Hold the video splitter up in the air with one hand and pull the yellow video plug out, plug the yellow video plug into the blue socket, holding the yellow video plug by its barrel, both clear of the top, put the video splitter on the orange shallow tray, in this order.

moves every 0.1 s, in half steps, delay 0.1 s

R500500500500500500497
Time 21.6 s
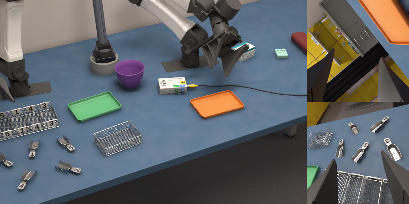C536 R390716540568543440430512430075 L549716593513535407572561533075

R507494498497494500500 L504494495501502496500
R516482495492486501496 L508484489502504487500
R530468490484472505500 L506476485506508482500
R545452486474458511497 L500470480511514478500
R560438483464444518500 L498460476514520468500
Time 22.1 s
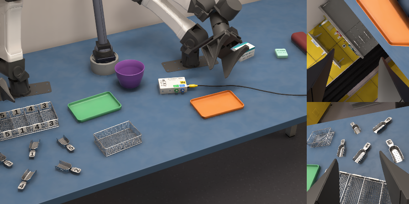C536 R393715540571543444434511425066 L548716592511536407573560532075

R578430483453432522497 L496458472517526460500
R590430487446424522500 L493464472522534451500
R598434493442418521497 L490470473526540445500
R603442502438416519500 L488478479530546437500
R607448510436414515497 L484486485532550434500
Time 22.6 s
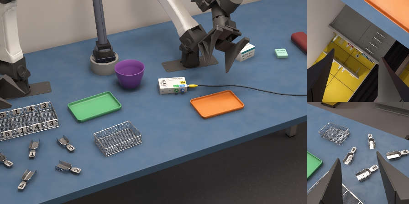C536 R406705536584542465470482406060 L545708585501541409589540519075

R608454519434414511500 L482496494536554432500
R608458523434416508500 L480508503540558433500
R608462529433416502500 L477516510543562432500
R611464536433416500495 L476528519546568432500
R609470542434418495500 L474542531549572434500
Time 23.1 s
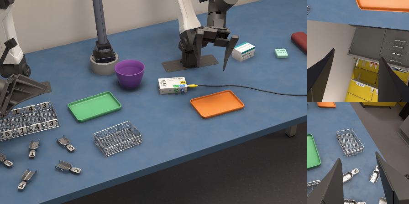C536 R426697538591541495519448417052 L539706581489558420599506491075

R607476548436418492500 L475556544554576435500
R603484552440420487500 L475564554554580438500
R601490556444424485495 L476566562554582441500
R596492559445426484500 L475568574555588446500
R590494563447428480500 L471570586555590454500
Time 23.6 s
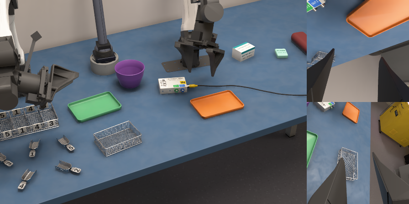C536 R446693546588540524547423457047 L531717586480582447584486447075

R587492568448430476500 L468562589554596461500
R584496571449430474500 L468548586550598467500
R579504572452432477500 L470538583543596472500
R571510568454436481497 L474526575537592478500
R558514556459446484500 L480518563530580483500
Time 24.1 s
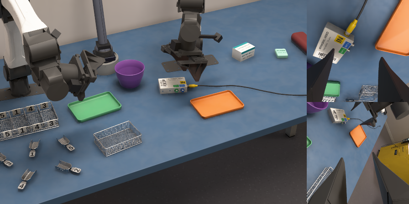C536 R462691559578540548545411500046 L523726599479596483542493410075

R543518542467458488500 L487512550524564485500
R525518526476470492500 L497510538518546489500
hold
hold
R502512497
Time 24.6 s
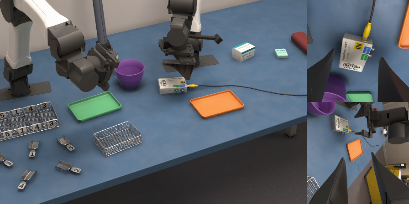C536 R469692567570542558535409523044 L520728605481598499512502401075

hold
hold
L492506504503502500500
L476512499502496507500
L457520498500496510500
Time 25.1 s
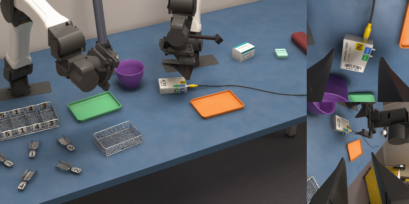C536 R469692567570542558534409524044 L520728605481598500510502401075

L440528497499494514500
L427536498498496516500
R502510497 L420542500498496516500
L424546498498496513500
L434548495496494512500
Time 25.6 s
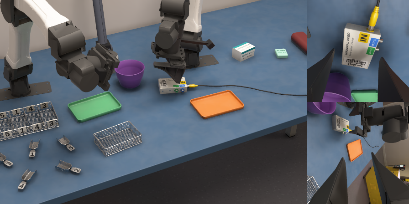C536 R469692567570542558534409524044 L511732606476597500508502400075

L449548494
L465548494
L478544493
L485536494
L488528496
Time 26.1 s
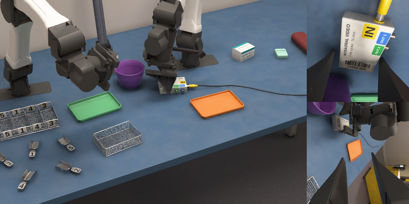C536 R469692567570542558534409524044 L504739605473596498510500400075

hold
hold
L493510502502498504460
L496510505503498502460
L498510506503500502460
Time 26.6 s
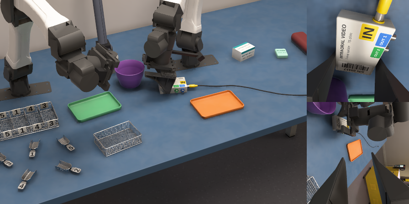C536 R469692567570542558534409524044 L503741604472596496511499401060

L498510506503500502490
L498510506503500502490
L496510505503500502490
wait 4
L491486498500498503500
R504512498494496501500 L486464492496500505500
R510514497490494497500 L488442486492506501500
R517514498485492494500 L489420482487514498500
R520514503483488492500 L481400478481524496500
R522514507483486492500 L479390484478536493500
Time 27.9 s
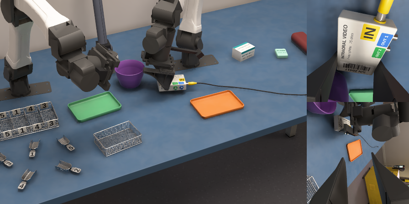C536 R470693567570542558533409526044 L501735602472596495509497400060

R524512511484484491500 L474390491474552491500
R523512512484484491497 L471392496470564487500
R524514515486484492500 L465396496465576486500
R524512518486484492500 L461404496462582484500
R526512519484484491500 L455412496459584484500
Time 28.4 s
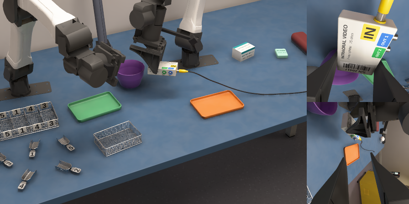C536 R472693570567542561527409533041 L494718601471595489478482404060

R526512519484484491495 L450420497455586486500
R525512516484484491500 L441424496453586490500
R525512516484484491500 L433428492449586494500
R525512514486484489500 L432430491451580496500
R523512512487486490500 L434434491452574497500
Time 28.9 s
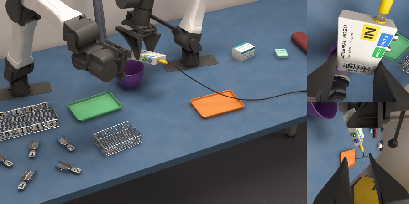C536 R475693575564542564520410539036 L483708602471594484436468430060

R520514510488488493500 L444440488457560500500
R518512506489490494500 L454444485463546502500
L466452482471530506500
hold
R509512494492496497500
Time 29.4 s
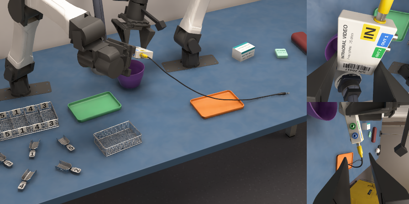C536 R477693578562542566515411543036 L477704604469593480417463458060

R509512494
hold
L484464485
hold
R510510497496498499496
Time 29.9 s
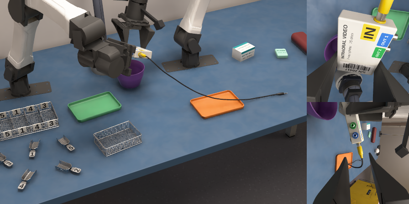C536 R477693578562542566514411543036 L476704603469593480416463460060

R514500508500498497500
R520494523504500495497
R539504534499500494500
R555520544498500493500
R566532545
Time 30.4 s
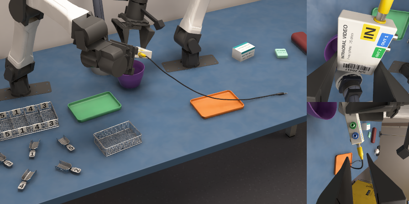C536 R479694579562542567514411543029 L476704603469593479416463460060

R572534537498502493497
R568528526
R559522514
R547518508 L484464485487504510500
R536518505
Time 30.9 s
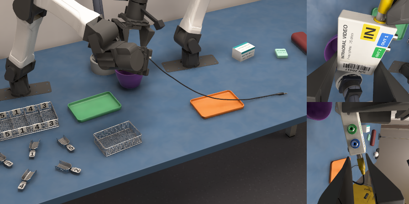C536 R489699586562540568510411544026 L476704603469593479416463460060

hold
R516522502
L485466486
R506524502501502508474
hold
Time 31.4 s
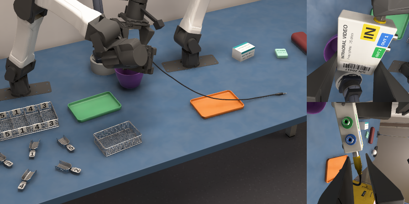C536 R492698587564539566508411544026 L476704603469593479416463461060

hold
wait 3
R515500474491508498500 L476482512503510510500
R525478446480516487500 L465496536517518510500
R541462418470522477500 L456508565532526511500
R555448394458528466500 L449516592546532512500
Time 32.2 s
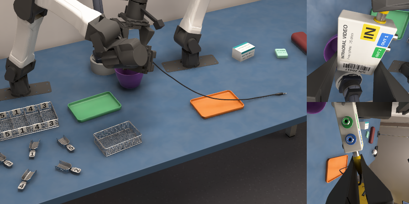C536 R492699586564540566510411544010 L476704603468593480416463461060

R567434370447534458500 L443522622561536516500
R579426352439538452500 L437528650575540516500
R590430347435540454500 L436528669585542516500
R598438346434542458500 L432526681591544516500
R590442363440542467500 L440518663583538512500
